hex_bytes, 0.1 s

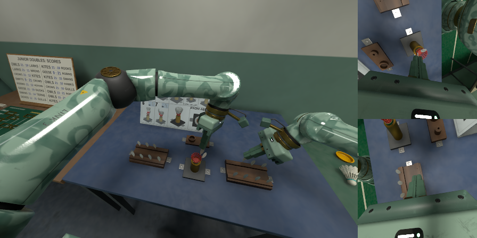R 266 409 252, -51 85 10, 21 0 98, 0. L 89 360 264, -22 94 -26, -62 -34 -71, 0. Base. Camera 1352, 0 66 75, 100 0 0

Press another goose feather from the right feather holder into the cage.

8458037B07ED81387DFFF8058017F4800800800DD1800800800
